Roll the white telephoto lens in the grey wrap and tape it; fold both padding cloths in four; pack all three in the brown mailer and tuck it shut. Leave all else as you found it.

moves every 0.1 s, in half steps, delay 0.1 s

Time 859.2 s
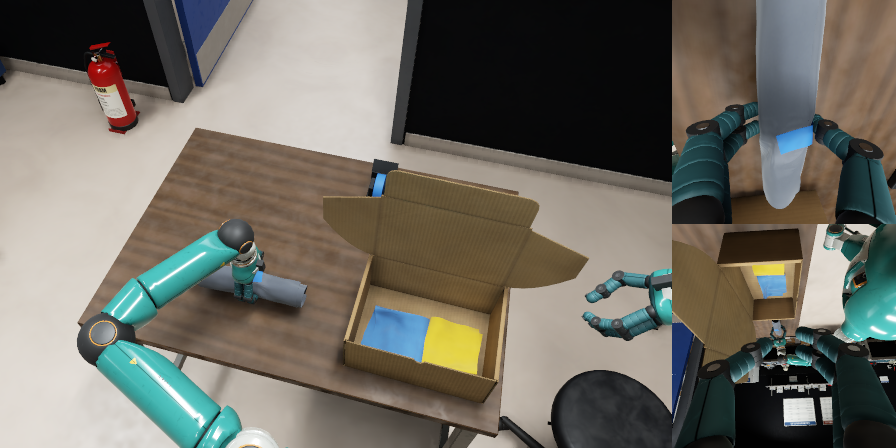C554 R607699355432571519473500404025t500478646i512521647m488521647e647706287 L451778413503599513524486596049t500534646i512468647m488468647e400720349

hold
hold
hold
L502490501
L503482499501500498500
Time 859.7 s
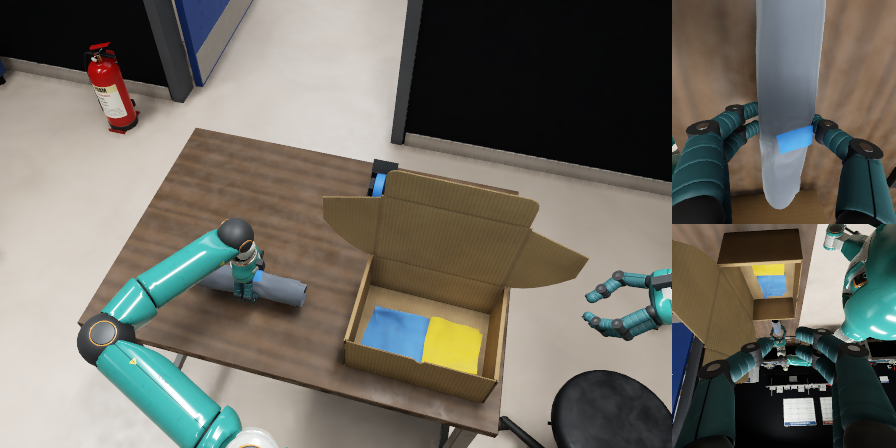C554 R607699355432571519473500404025t500478646i512521647m488521647e647706287 L451778413503599514524486596049t500534646i512468647m488468647e400720349

L504474497503502499500
L505468496504502500500
L509460496504500500500
L512454495505500498500
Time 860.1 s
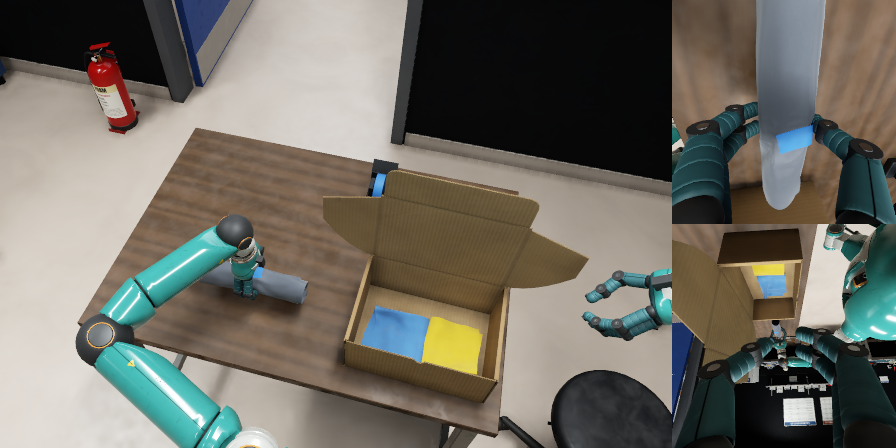C554 R607699355432571519473500404025t500478646i512521647m488521647e647706287 L452772413504599516525484595049t500534646i512468647m488468647e399719348

L518450491505500498500
L521448490505500498500
L528446490508500497500
L531450487510500498500
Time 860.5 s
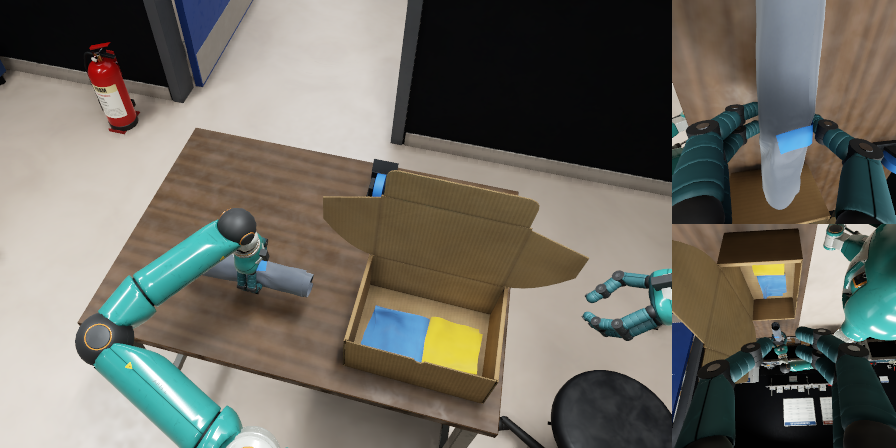C554 R607699355432571519473500404025t500478646i512521647m488521647e646706287 L455763411505598519525480595049t500534646i512468647m488468647e400718348

L540450484510502498500
L544452484510502498500
L549456483511500497500
L552464482509500496500e516478508
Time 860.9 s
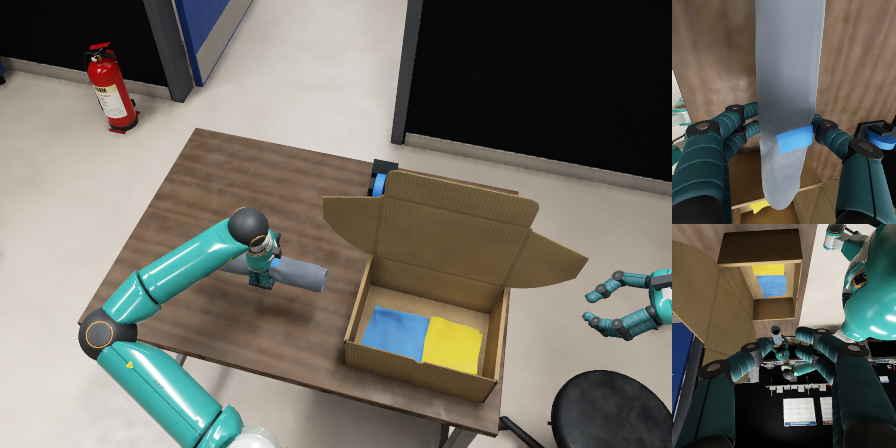C554 R607699355432571519473500404025t500478646i512521647m488521647e646706287 L464751408507596527525472593049t500534646i512468647m488468647e402715349

L553472480508502497500
L552480482508500497500
L554488483
L554492483
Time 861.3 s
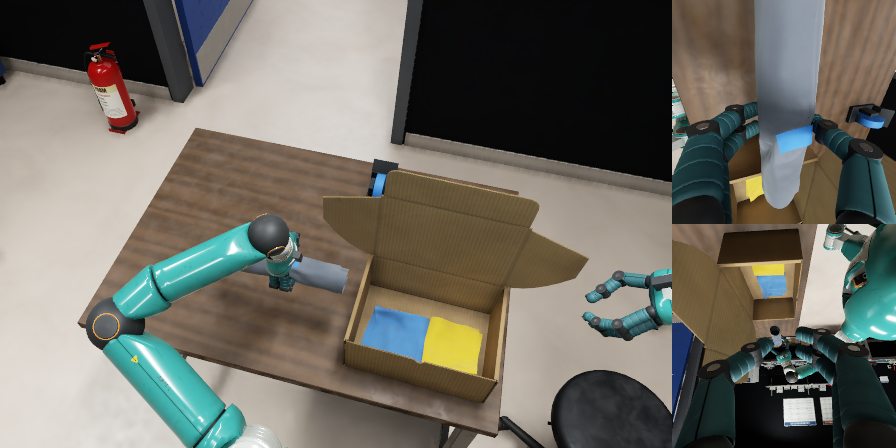C554 R607699355432571519473500404025t500478646i512521647m488521647e647706287 L476746404509594533524466591049t500534646i512468647m488468647e406711352

L555494481500502500500
L555494481
L557494482
L558496483e541478521
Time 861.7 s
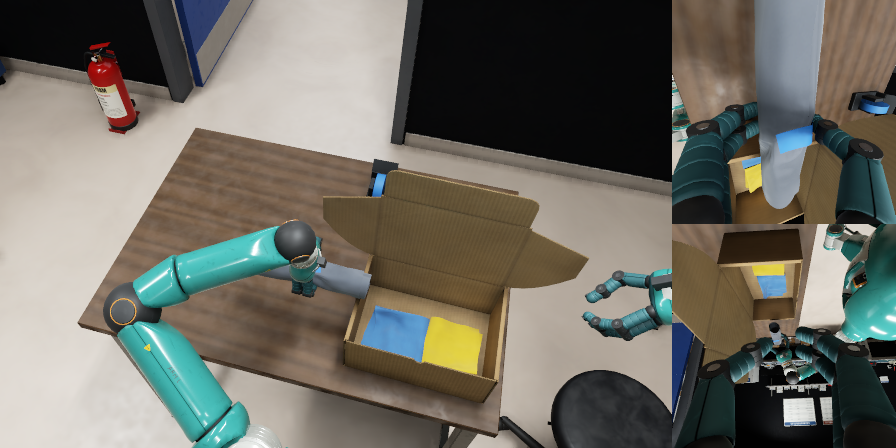C554 R607699355432571519473500404025t500478646i512521647m488521647e647706287 L488746401509594533525466591049t500534646i512468647m488468647e413708357

L561496482e545474518
L559494481
L561494482
L560496484
